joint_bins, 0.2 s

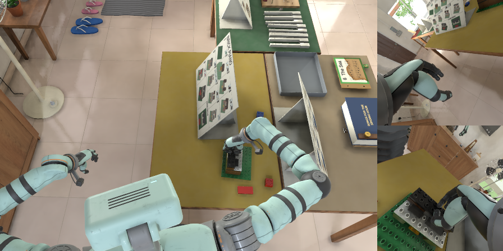R joints 35 81 -40 95 135 -73 -40, 434 -360 865, -10 -3 -99, 32 95 -6, 3, tips 15 25 91, 16 45 92, 5 37 62. L joints 55 79 -47 128 86 -66 50, 447 201 959, 0 0 -100, -82 57 0, 39, tips 12 -13 104, 18 -65 105, 3 -65 105. Torso joints 237. Base. Camera -76 -69 2014, 50 -10 -86, -20 -98 0

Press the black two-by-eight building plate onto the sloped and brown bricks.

128 127 128 128 127 129 128 2 128 130 128 128 128 128 128 128 128 128 128 128 128 128 128 128 124 128 128 128 128 128 128 128 128 128 128 128 128 128
